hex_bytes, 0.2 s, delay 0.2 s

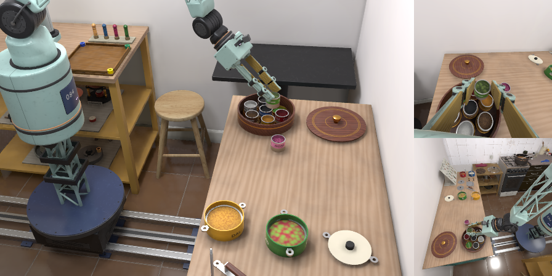R 200 889 1364, 67 65 -37, -48 -1 -88, 50. Camera 1050, -3 63 78, 100 4 0

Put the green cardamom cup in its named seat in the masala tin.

75E68E8938577FF797BB6
